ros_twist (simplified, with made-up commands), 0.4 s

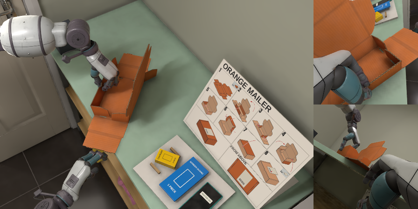R 527 -138 743, 78 9 -62, 62 6 79, 45, tips 22 25 154, 29 91 155, 6 90 155. L 746 51 846, -7 14 -99, -39 91 16, 0, tips 22 -42 152, 27 -60 153, 7 -60 151. Base. Camera 259 -704 1932, 42 40 -81, 69 -73 0

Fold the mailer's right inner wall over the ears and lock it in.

right_twist: {linear: {x: 0.032, y: 0.015, z: 0.122}, angular: {x: 0.00, y: 0.00, z: 0.14}}
right_gripper: {position: 0.045}
right_thumb: {thumb_x: 0.000, thumb_y: 0.000, thumb_z: 0.000}
right_index: {index_x: 0.000, index_y: 0.000, index_z: 0.000}
right_middle: {middle_x: 0.000, middle_y: 0.000, middle_z: 0.000}
left_twist: {linear: {x: 0.000, y: 0.000, z: 0.000}, angular: {x: 0.00, y: 0.00, z: 0.00}}
left_gripper: {position: 0.000}
left_thumb: {thumb_x: 0.000, thumb_y: 0.000, thumb_z: 0.000}
left_index: {index_x: 0.000, index_y: 0.000, index_z: 0.000}
left_middle: {middle_x: 0.000, middle_y: 0.000, middle_z: 0.000}
cmd_vel: {linear: {x: 0.000, y: 0.000}, angular: {z: 0.000}}
